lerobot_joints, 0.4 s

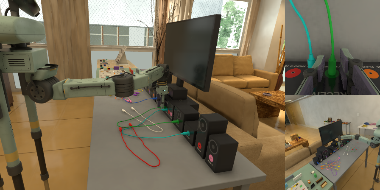R joints 18 94 -87 65 90 -92 46, 863 160 57, 5 0 -100, -1 100 0, 26. Torso joints 585. Base. Camera 477 -856 487, 23 92 -32, 97 -23 4
{"j1.pos": 18.1, "j2.pos": 94.2, "j3.pos": -86.9, "j4.pos": 64.7, "j5.pos": 90.4, "j6.pos": -92.4, "j7.pos": 46.3, "grip.pos": 22, "t1.pos": 584.8, "forward.pos": 0.0, "left.pos": 0.0, "turn_left.pos": 0.0}

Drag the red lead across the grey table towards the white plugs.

{"j1.pos": 19.5, "j2.pos": 95.9, "j3.pos": -86.8, "j4.pos": 66.9, "j5.pos": 92.0, "j6.pos": -92.9, "j7.pos": 47.3, "grip.pos": 22, "t1.pos": 586.3, "forward.pos": -0.3, "left.pos": -0.1, "turn_left.pos": 0.0}
